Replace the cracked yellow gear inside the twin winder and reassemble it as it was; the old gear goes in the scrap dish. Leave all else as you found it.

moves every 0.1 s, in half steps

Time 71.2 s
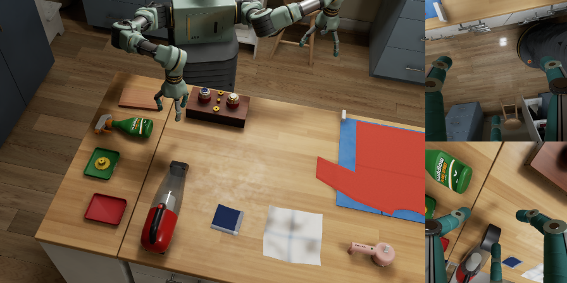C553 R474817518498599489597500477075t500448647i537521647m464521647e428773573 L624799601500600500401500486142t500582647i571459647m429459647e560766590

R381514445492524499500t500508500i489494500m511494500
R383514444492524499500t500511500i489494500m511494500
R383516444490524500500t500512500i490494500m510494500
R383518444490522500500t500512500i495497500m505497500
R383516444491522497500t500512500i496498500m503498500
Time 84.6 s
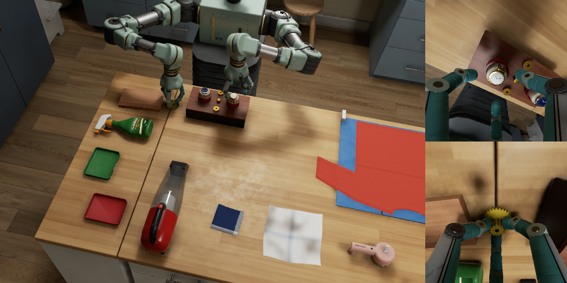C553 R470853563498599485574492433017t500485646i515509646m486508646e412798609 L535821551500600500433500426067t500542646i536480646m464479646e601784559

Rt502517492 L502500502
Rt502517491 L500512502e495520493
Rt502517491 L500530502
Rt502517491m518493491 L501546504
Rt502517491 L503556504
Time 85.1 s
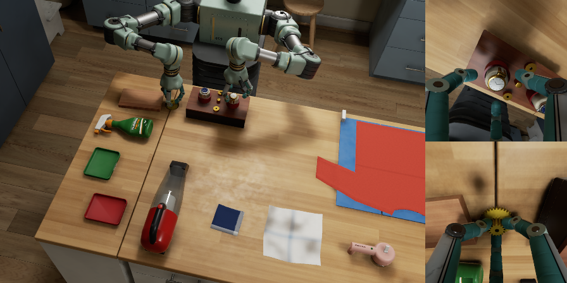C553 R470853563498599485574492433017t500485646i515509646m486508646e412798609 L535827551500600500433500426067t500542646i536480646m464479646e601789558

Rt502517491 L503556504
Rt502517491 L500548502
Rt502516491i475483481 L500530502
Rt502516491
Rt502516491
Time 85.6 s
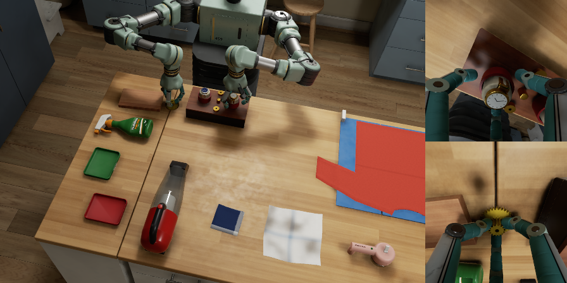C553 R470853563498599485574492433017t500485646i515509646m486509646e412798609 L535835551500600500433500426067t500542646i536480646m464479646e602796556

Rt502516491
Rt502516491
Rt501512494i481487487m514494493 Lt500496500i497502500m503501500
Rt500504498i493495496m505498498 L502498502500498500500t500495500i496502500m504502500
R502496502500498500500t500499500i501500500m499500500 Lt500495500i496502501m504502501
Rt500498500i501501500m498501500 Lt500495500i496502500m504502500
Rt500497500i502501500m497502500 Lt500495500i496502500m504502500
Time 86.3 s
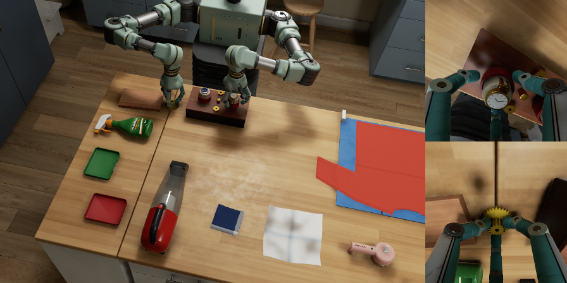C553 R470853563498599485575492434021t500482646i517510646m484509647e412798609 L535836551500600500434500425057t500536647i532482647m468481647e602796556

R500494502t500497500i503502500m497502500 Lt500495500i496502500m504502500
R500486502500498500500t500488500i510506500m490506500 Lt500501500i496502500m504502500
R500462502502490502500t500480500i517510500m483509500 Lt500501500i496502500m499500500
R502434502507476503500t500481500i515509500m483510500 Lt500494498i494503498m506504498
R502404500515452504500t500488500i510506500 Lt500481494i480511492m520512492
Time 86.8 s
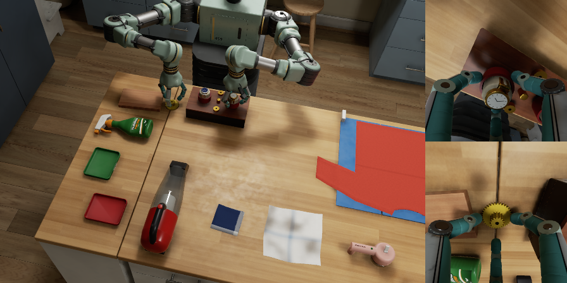C553 R470848563498599487579493439057t500463646i532518647m469518647e413794609 L535836551500600500434500425052t500535647i528484647m470483646e602796556

R502390500521432503500 L500496502t500471488i468518482m533519482
R502398502521430503500m498501500 L500492502t500469486i465521478m536520478
R502422502516444501500 L503488504m535520479
R503454504508466501500 L503482504
L503478504
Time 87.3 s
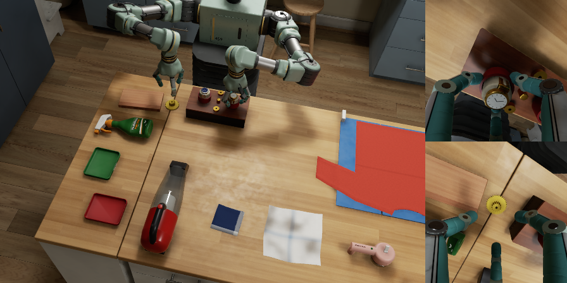C553 R470829563500600500597500478068t500458647i536521646m464521647e419779610 L535835551500600500434500425048t500533646i526484646m472484646e602796556

L501474504
R501498504500500500500 L501470504
L503470504
L502482502
L500488500
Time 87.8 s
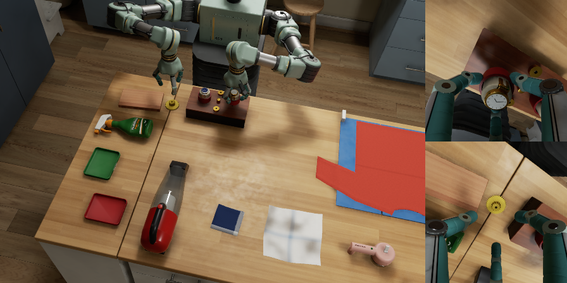C553 R470828563500600500598500479068t500458647i536521646m464521647e419779610 L535831552500600500434500425047t500532646i527484646m472484646e602792557

L500492500
hold
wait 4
R501496504
hold
hold
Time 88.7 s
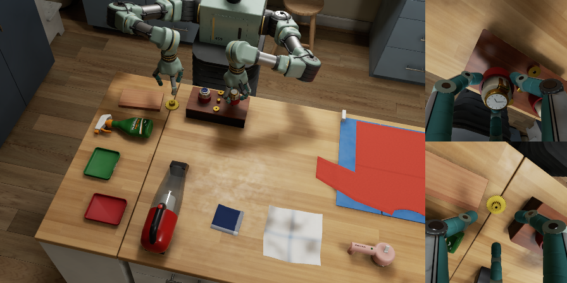C553 R470828563500600500598500479068t500458647i536521646m464521647e419779610 L535830551500600500434500425047t500532646i527484646m472484646e602791557

R516484501 L525498504
R534472498 L552498506
R564468493 L584498508
R589474489 L605500509
R605484487 L617508509e607518533
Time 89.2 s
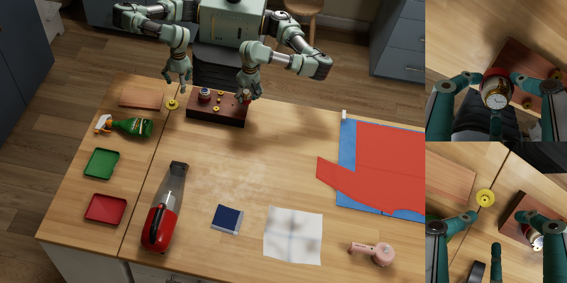C553 R482824561500600500598500479068t500458647i536521646m464521647e425776605 L550831552500600500434500425047t500532646i527484646m472484646e614792560

R609492488 L617518509e610528539
R604496489 L609536510
R594498490 L597554508i466522478m535519479
R574500492 L572572508
R554498495 L548580506
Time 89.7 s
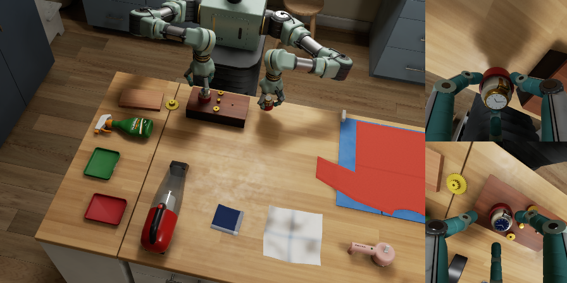C553 R503823558500600500598500479068t500458647i536521646m464521647e442774594 L572842554500600500434500425047t500532646i527484646m473483646e636800569

R528498499 L523572504
L507552503
L498528502
hold
R498498502
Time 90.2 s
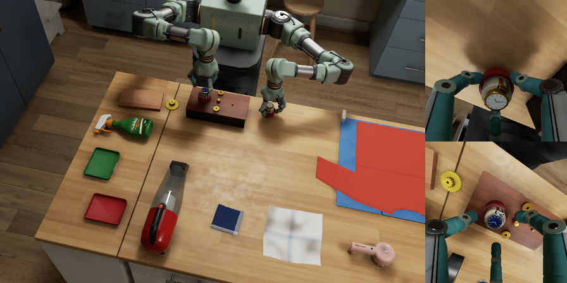C553 R506823558500600500598500479068t500458647i536521646m464521647e445774593 L574852554500600500434500425047t500532646i527484646m473483646e640807571

hold
R500498502
R498500502
R496510503
R496524501
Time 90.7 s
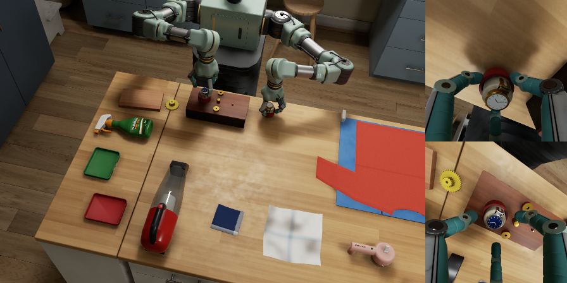C553 R506824558500600500598500479068t500458647i536521646m464521647e445775593 L574852554500600500434500425047t500532646i527484646m473483646e640807571

R496540501
R498550500
R498550502
R498542502
R498524502
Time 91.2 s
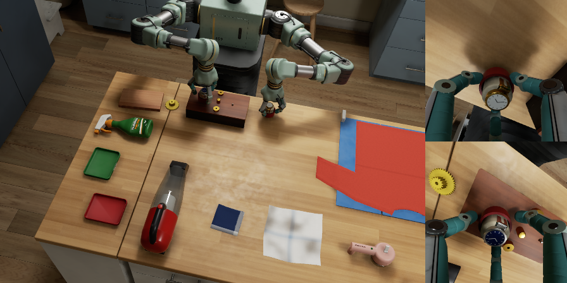C553 R505835558500600500598500479068t500458647i536521646m464521647e444781590 L574852554500600500434500425047t500532646i527484646m473483646e640807571

hold
R498500502500500500500
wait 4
R496496503
hold
hold
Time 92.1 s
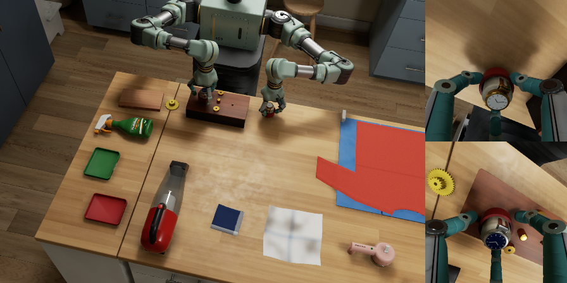C553 R505836557500600500598500479068t500458647i536521646m464521647e443782590 L574852554500600500434500425047t500532646i527484646m473483646e640807571

hold
Rt500504500i497498500m504498500 Lt500477491i472517485m527516486
Rt500505500i496498500m504497500 Lt500492498i490506497m510506497
R498498502500498500500t500505500i496498500m504497500 Lt500501500i501500500m499500500
Rt500505500i496497500m504497500 Lt500502500i501499500m499499500
Rt500505500i496497500m505498500 Lt500503500i502499500m498499500
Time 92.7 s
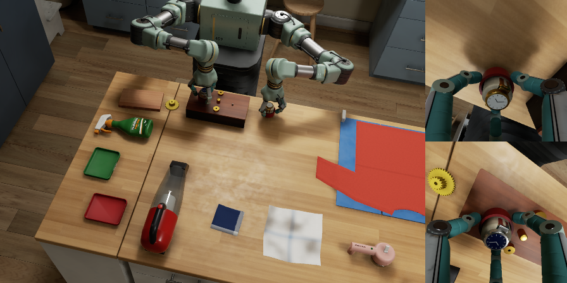C553 R505836557500600500598500480055t500465647i531518647m469518647e443782590 L574851554500600500434500425053t500535646i529483646m471482646e640807571

Rt500505500i496497500m505498500 Lt500503500i503498500m497498500
Rt500499500i496498500m505498500 L498494502t500507500i508496500m493496500
Rt500499500i500501500m504497500 L498486502i506497500m494497500
Rt500512496i486492495m513492495 L498464502t500504500
R498496502t500525491i472484487m527485486 L498446502
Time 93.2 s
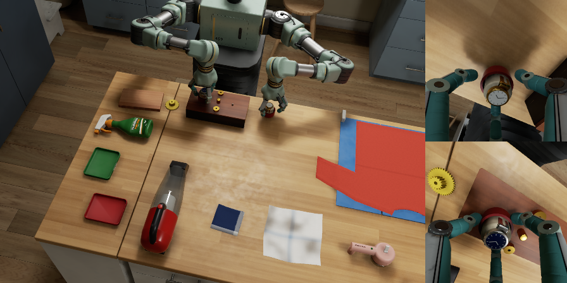C553 R505836557500600500598500480049t500466646i529517646m473515647e443782590 L574848553500600500434500425067t500542646i536479646m465479646e640806571

R499494504t500532485i463479477m536480476 L499438504500504500500
R499488504500502500500t500531486i464479478m535480478 L499444504500510500500
R499484504 L498458502500530500500
R499480504 L500468502500556500500
R499474504 L501472504500586500500
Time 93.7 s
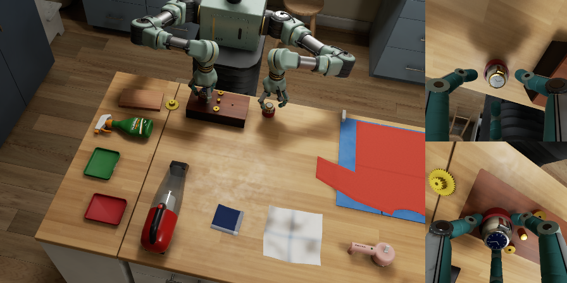C553 R505835557499600501598501479048t500468646i528517646m474516646e443782590 L574839553500600500422500437067t500542646i536479646m464479646e639798571

R499472504 L499468504500606500500
R499472504 L499466504500618500500
R499482504 L498466502500620500500
R498488500 L498468500500618500500
L498470500500612500500
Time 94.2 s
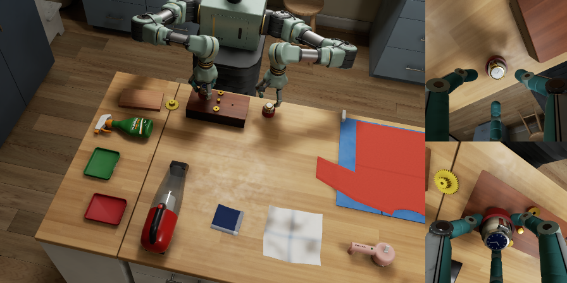C553 R505830557500600500598500479048t500468646i528517646m474516646e444779591 L574832553500600500404500529067t500542646i536479646m464479646e639789573

L498474502500592500500
L499478504498570500500
L499486504500540500500
L498492502500518500500
hold
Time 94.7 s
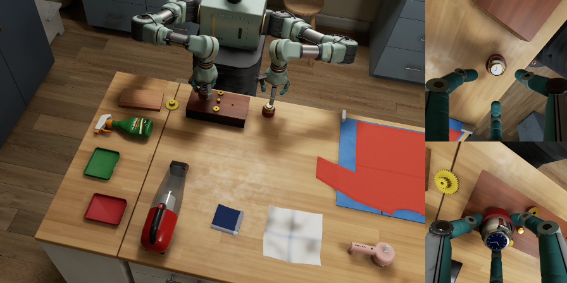C553 R505830557500600500598500479048t500468646i528517646m474516646e444779591 L574828554500600500423500564067t500542646i536479646m464479646e639785575

hold
hold
R499496504 L499498504
hold
hold
R499496504
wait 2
R495496481 L473496509500520500500t500492500i493504500m506504500e479504483
R492498455 L446496515500542500500t500489500i490506500m510506500
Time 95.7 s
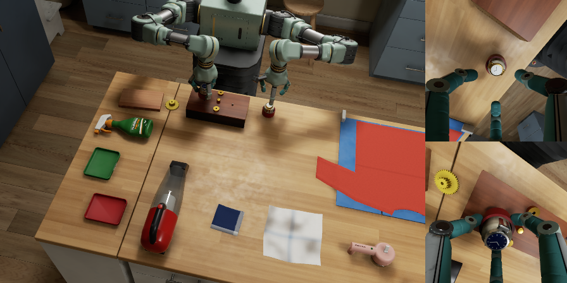C553 R505830557500600500598500479048t500468646i528517646m474516646e444779591 L573829554500600500425500566064t500540646i535480646m465479646e638785574

R489498423 L412498521500568500500t500489500i490506500m509506500
R486502403 L393498526500582500500t500489500i490506500m509506500
R484508393 L381498528500592500500t500497499i496502499m504502499
R484518393 L379496530500596502500t500488496i484509493m516509494
R486538401 L379496530500598502500t500499500i499500500m502501500
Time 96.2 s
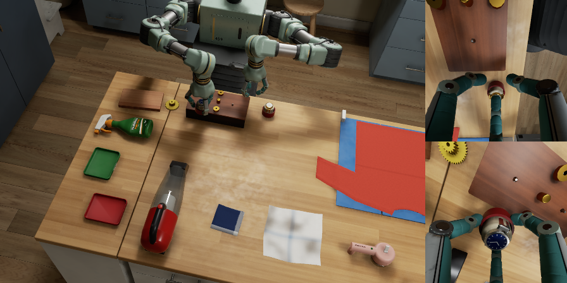C553 R502832535500600501598500479047t500468646i528517646m474516646e454780587 L550829559500600500478500598033t500525645i520488645m479487645e619781565

R487554411 L380498532500596502500t500491498i488507496m511507496
R491572433 L383504530498592500500t500503502i505497503m496498503
R493580457 L391510528498586500500t500494498i492505497m508505497
R495572481 L416518522500572502500t500504502i507496503m494497503
R497554494 L444522517500554502500
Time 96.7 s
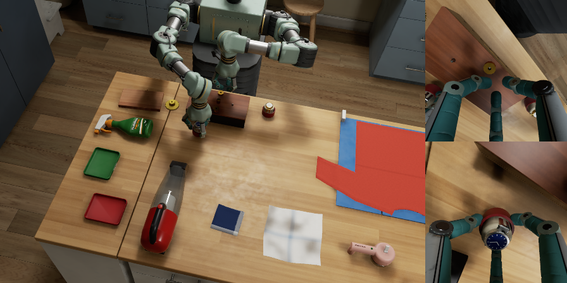C553 R500848521500600501598500479047t500468646i528517646m474516646e463791581 L525830565500600500546500589019t500520644i514492644m485492644e595778561

R500528502 L473518511500530502500
hold
hold
L502498502500500500500
hold
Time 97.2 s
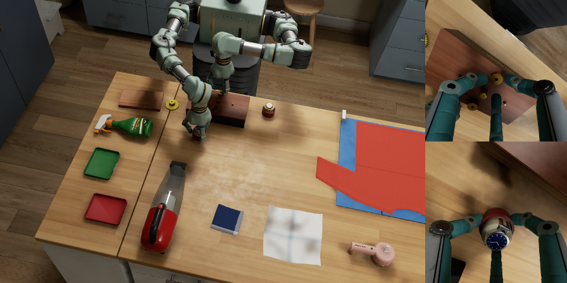C553 R500852521500600500598500479047t500468646i528517646m474516646e463793580 L522833566500600500558500582032t500524646i521488646m479488646e592779560

hold
Rm535481479 L500508502
L501520504
L501532504e498532488
L501534504
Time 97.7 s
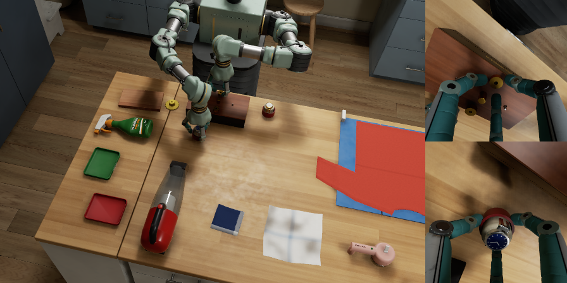C553 R500852521500600500598500479047t500468646i528517646m474516646e463793580 L522837566500600500558500582032t500524646i521488646m479488646e592781559

L500524502
hold
Rt500529487i464478477
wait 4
L499498504
hold
hold
L498498502
hold
hold
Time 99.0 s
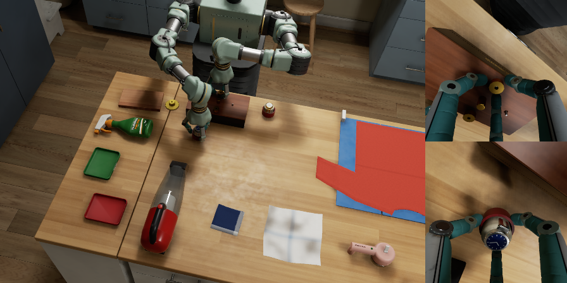C553 R500852520500600500598500479047t500468646i528517646m474516646e463793580 L522840566500600500558500582032t500524646i521488646m479488646e591784558

Rt500523491i471483485m527485486 L500498502500498500500t500496500i497502500m503501500
Rt500508498i489494497m510494497 L500496502500494500500i496502500m504502500
Rt500499500i501500500m499500500 L500496502500492500500t500496500i496502500
Rt500498500i502501500m499501500 L498496502500492500500t500496500i496502500m504502500
Rt500497500i502501500m498502500 L498498502498492500500t500496500i496502500m504502500
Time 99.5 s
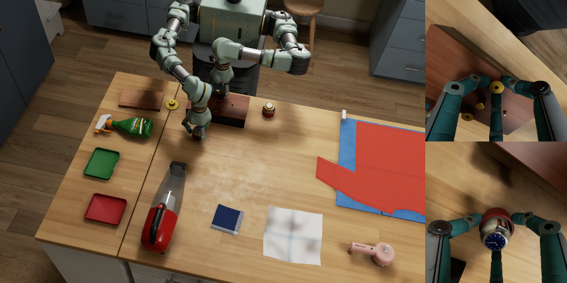C553 R500851520500600500598500479053t500466646i531518647m472517646e463793580 L522839566500600500554500584023t500519647i517490647m483490647e591784558

Rt500497500i503502500m497502500 L498498502500484500500t500495500i496503500m500500501
R501494504t500493500i506503500m492504500 L501498504500446500500t500501500i496503500m499500500
R499486504i505502500 L500498502500400500500t500496498i496503498m506504497
R499464504 L500498502500370500500t500488494i486507492m517510491
R499440504500502500500 L500498502500360500500t500482491i479510487m523514486e494532491
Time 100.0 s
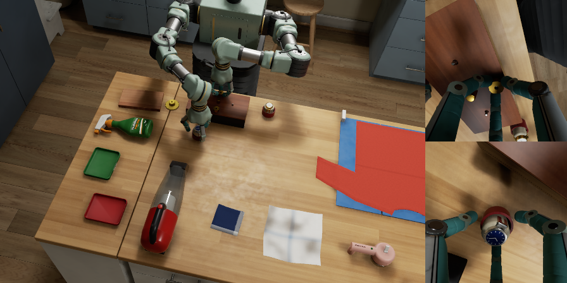C553 R500848521500600500598500479067t500459646i536521647m464521647e463792581 L522840566500600500495500600018t500517646i515494646m485490646e591786557

R501412504498522500500m499500500 L501498504500358500500t500482491i477509486m523515486
R501398504498546500500 L501496504500356500500t500481490i475510484m524517483
R501406504500558500500 L500496502500356500500t500481489i473510482m524518482
R501428504500554498500 L501496504500356500500m524519482e488536492
R501458504500536498500 L501496504500356500500i472509482
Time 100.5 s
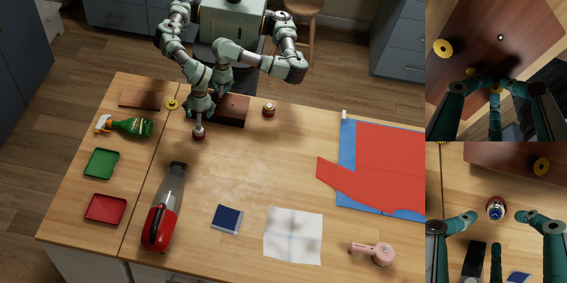C553 R500829521500600500585500448068t500458646i536521647m464521647e468781583 L522840566499600500408499540017t500516646i515495646m486489646e590793556

L499496504500356500500
L499496504500358498500t500481490i472508483
L499496506500358498500
L499496506500358500500i472507482m523520482e485540494
L499496506500356500500
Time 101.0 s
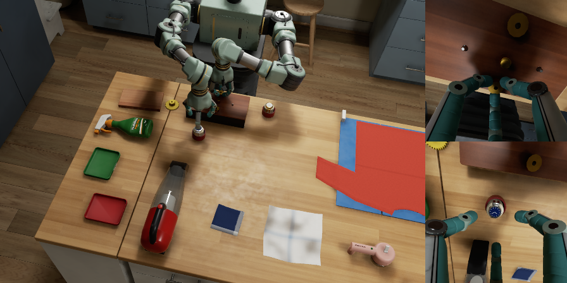C553 R500828520500600500583500445068t500458646i536521647m464521647e468780583 L522840565500600500424500435017t500516646i515494646m486490646e588800554

L499496506500358500500
L497496507500358500500
L495496507500362500500i472507483m523520482
L495496507500366500500
L495496505500370500500e490514500
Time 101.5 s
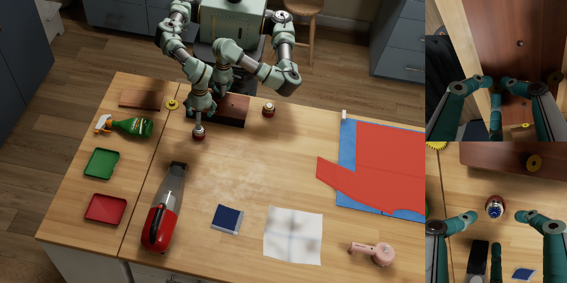C553 R500828520500600500583500445068t500458646i536521647m464521647e468780583 L523839566500600500522500402017t500516646i514494646m485491646e585808554

L495496505500370500500i472506483m524519482e496500501
L494496503500370500500
L494496503500370500500e498500500
L494496503500370500500e498496500
L494496501500372500500
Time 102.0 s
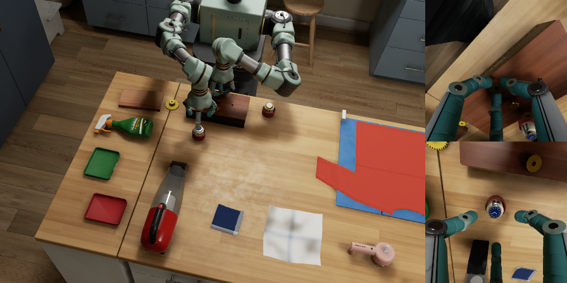C553 R500828520500600500583500445068t500458646i536521647m464521647e468780583 L522839566500600500594500467017t500516646i513493646m484491646e585808554

L494496501500384500500e500498500
L496496501500424500500
hold
hold
hold
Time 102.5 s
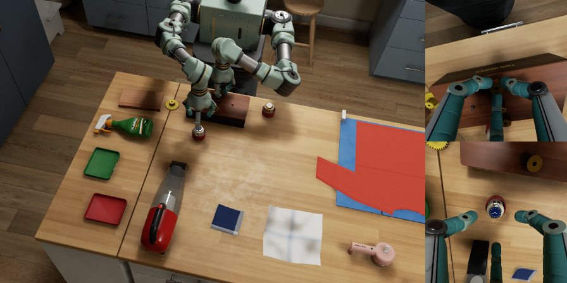C553 R500828521500600500583500445068t500458646i536521647m464521647e468780583 L522839566500600500599500510017t500516646i512492645m483492646e585808554

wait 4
Li474507484m526517482
hold
hold
L498498502500500500500
hold
hold
hold
L500498502500500500500m527516482
hold
hold
L498498502
Lt500484491i478507487m524514485
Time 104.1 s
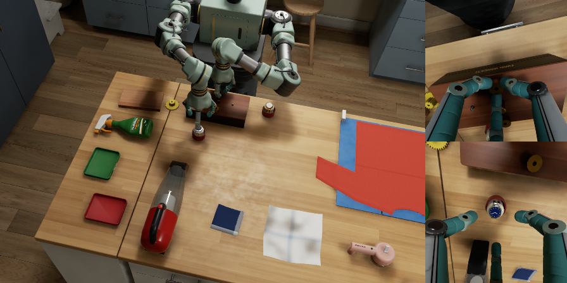C553 R500828520500600500583500445068t500458646i536521647m464521647e468780583 L522839566500600501599500511017t500516646i512492645m483491646e585808554

L498496500500504500500t500493497i490503496m511506495
L496496499498510500500t500501500i501500500m500500501
L496494499498546500500t500502500i501499500m499499500e512466502
L496492499498590502500t500502500i502498500m498499500
L498490500500624502500t500502499i502497499m497498499
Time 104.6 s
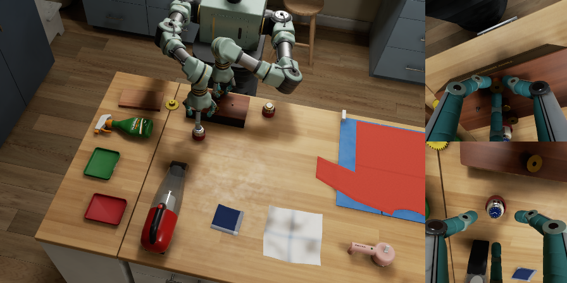C553 R500828521500600500583500445068t500458646i536521647m464521647e468780583 L522839566500600500599500486023t500520647i515491646m482490647e586803554

L498494502500636500500t500504499i506497499m496498499
L500496502500638500500t500505500i506498500m498498500
R499498504 L500498502500640500500t500503500
L500496502500640500500
L501496504500640500500
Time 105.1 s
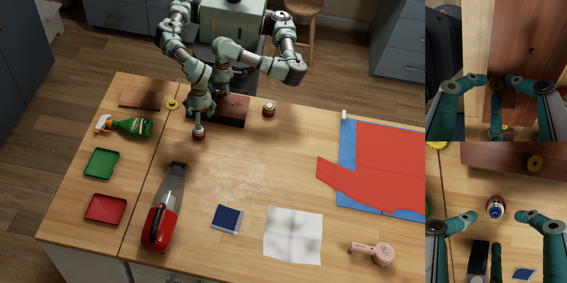C553 R500828520500600500583500445068t500458646i536521647m464521647e468780583 L522838566500600500534500406033t500524646i521488646m479488647e589794555

L501496504500638500500
L501498504500640500500
L500498502500640500500
L500498502500640500500
R501498504 L500498502500638500500e503482506
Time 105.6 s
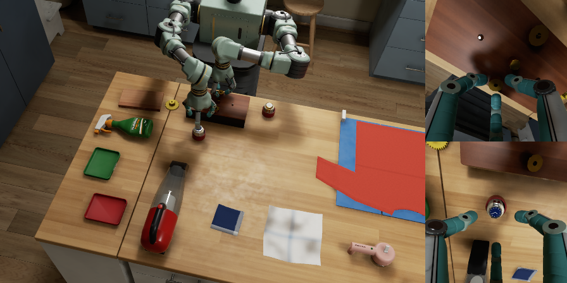C553 R500828520500600500583500445068t500458646i536521647m464521647e468780583 L522838566500600500433500426033t500524646i521488646m479488647e591787557

L500496502498638500500
L500498502500640500500
L498496502500640500500
L498498502500640500500
L498498502500640502500
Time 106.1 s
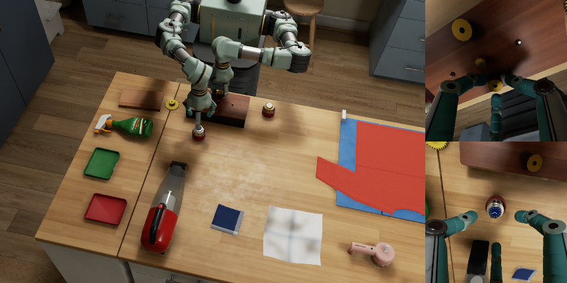C553 R500828520500600500583500445068t500458646i536521647m464521647e468780583 L522838566500600500403500525033t500524646i521488646m479488647e591782559

L501498504500640500500
L500498502500638500500
L500496502500638500500i500500501
L500498502500640500500
L500500502500640500500
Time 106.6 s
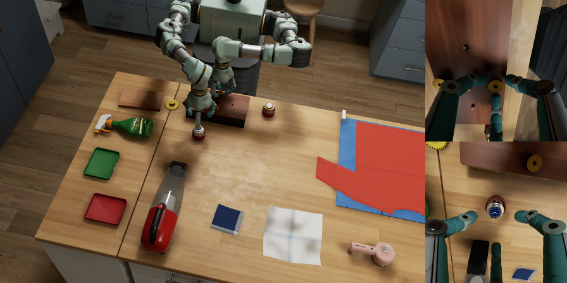C553 R500828520500600500583500445068t500458646i536521647m464521647e468780583 L522838566500600500477500597033t500524646i521488647m479488647e592777561

L500504502500636500500e500500500
L498504502500600500500
L498502502500554500500
hold
hold
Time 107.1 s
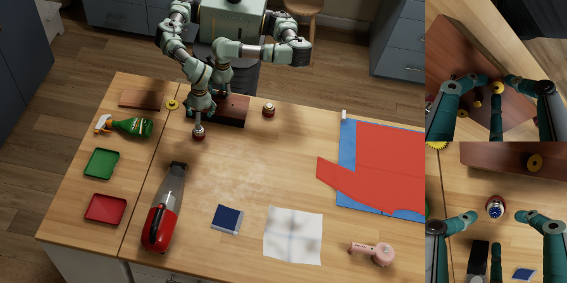C553 R500829520500600500583500445068t500458646i536521647m464521647e468780583 L522839566500600500542500591033t500524646i521488647m479488647e591777561

hold
L501496504500496500500t500496501i495503500m505502500
L501496504500494500500
L501498504500492500500t500496501i495503500m505503500
L500498502500492500500t500494500i495503500m505503500
